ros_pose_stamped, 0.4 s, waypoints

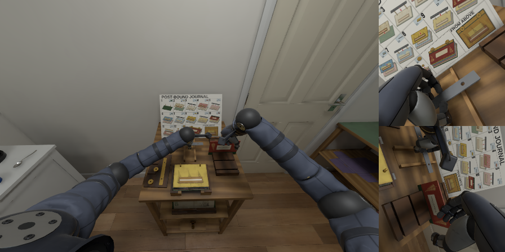R 577 -34 191, 11 -38 -92, 67 71 -21, 29, tips 15 24 124, 21 69 126, 4 69 126, -12 70 122, -28 71 109. L 626 193 65, 5 2 -100, -94 -34 -6, 8, tips 18 -30 106, 18 -62 108, 7 -43 67, -10 -41 59, -21 -41 54. Base. Camera 131 28 631, 74 25 -63, 32 -95 0
right_pose: {position: {x: 0.5771, y: -0.0345, z: 0.1907}, orientation: {x: 0.346, y: 0.916, z: -0.160, w: 0.123}}
right_gripper: {position: 0.0294}
right_thumb: {thumb_x: 0.0148, thumb_y: 0.0245, thumb_z: 0.1244}
right_index: {index_x: 0.0206, index_y: 0.0687, index_z: 0.1256}
right_middle: {middle_x: 0.0037, middle_y: 0.0690, middle_z: 0.1256}
right_ring: {ring_x: -0.0122, ring_y: 0.0701, ring_z: 0.1217}
right_little: {little_x: -0.0280, little_y: 0.0713, little_z: 0.1092}
left_pose: {position: {x: 0.6255, y: 0.1930, z: 0.0650}, orientation: {x: -0.818, y: 0.575, z: -0.017, w: 0.023}}
left_gripper: {position: 0.0076}
left_thumb: {thumb_x: 0.0179, thumb_y: -0.0303, thumb_z: 0.1064}
left_index: {index_x: 0.0177, index_y: -0.0624, index_z: 0.1085}
left_middle: {middle_x: 0.0065, middle_y: -0.0434, middle_z: 0.0672}
left_ring: {ring_x: -0.0098, ring_y: -0.0406, ring_z: 0.0594}
left_little: {little_x: -0.0214, little_y: -0.0406, little_z: 0.0537}
base: {forward: 0.0000, left: 0.0000, turn_left: 0.000}

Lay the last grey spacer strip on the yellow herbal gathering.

right_pose: {position: {x: 0.6221, y: -0.0439, z: 0.1906}, orientation: {x: 0.544, y: 0.838, z: -0.021, w: 0.019}}
right_gripper: {position: 0.0296}
right_thumb: {thumb_x: 0.0149, thumb_y: 0.0241, thumb_z: 0.1245}
right_ring: {ring_x: -0.0122, ring_y: 0.0702, ring_z: 0.1217}
right_little: {little_x: -0.0279, little_y: 0.0715, little_z: 0.1092}
left_pose: {position: {x: 0.5529, y: 0.1665, z: 0.0821}, orientation: {x: -0.818, y: 0.575, z: -0.014, w: 0.019}}
left_gripper: {position: 0.0042}
left_thumb: {thumb_x: 0.0172, thumb_y: -0.0318, thumb_z: 0.1053}
left_index: {index_x: 0.0185, index_y: -0.0583, index_z: 0.1065}
left_middle: {middle_x: 0.0065, middle_y: -0.0435, middle_z: 0.0671}
left_ring: {ring_x: -0.0099, ring_y: -0.0408, ring_z: 0.0592}
left_little: {little_x: -0.0212, little_y: -0.0404, little_z: 0.0540}
